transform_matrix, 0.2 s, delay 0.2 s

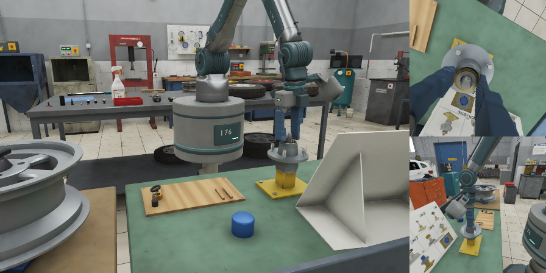R 529 -16 182, 1 8 -100, 13 99 8, 41. Base. Camera 1096 -707 418, -82 51 -27, 53 85 0
matrix: -0.992 0.129 0.010 0.529 0.130 0.988 0.084 -0.016 0.001 0.085 -0.996 0.182; gripper: 0.041
base: 0.000 0.000 0.000

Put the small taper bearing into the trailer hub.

matrix: -0.992 0.130 0.010 0.529 0.130 0.988 0.083 -0.015 0.001 0.084 -0.996 0.182; gripper: 0.052
